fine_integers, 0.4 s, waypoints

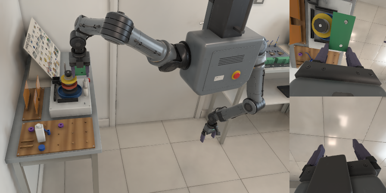R 170 -271 378, 0 0 -100, 11 -99 0, 94. L 276 589 1018, 17 -3 -99, -18 -98 0, 55. Base. Camera -875 790 1777, 71 -35 -61, -39 -92 8
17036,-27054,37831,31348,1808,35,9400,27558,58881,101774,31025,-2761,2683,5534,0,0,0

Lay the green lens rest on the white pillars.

16992,-27076,37854,31353,1808,27,9400,28725,57524,95174,31019,-2799,2682,4538,7,0,0
